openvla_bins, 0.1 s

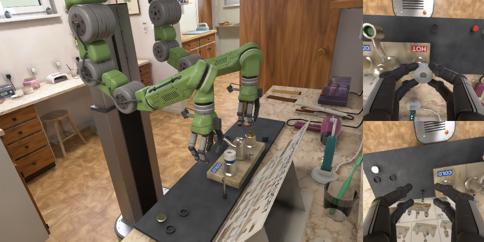R 83 104 765, 10 89 44, 65 -39 65, 43, tips 19 -30 147, 18 30 147, -18 29 147, -18 -29 146. L 272 -7 971, 11 89 44, 56 -42 71, 18, tips 19 17 146, 18 -18 145, -18 -16 145, -18 16 145. Base. Camera 593, -10 -90 -43

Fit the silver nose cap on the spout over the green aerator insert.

120 136 126 125 102 115 88 128 128 128 128 128 128 128 128 128 128 128 128 129 132 126 128 128 128 7 128 128 128 128 128 128 128 128 128 128 128 128 128 128 128
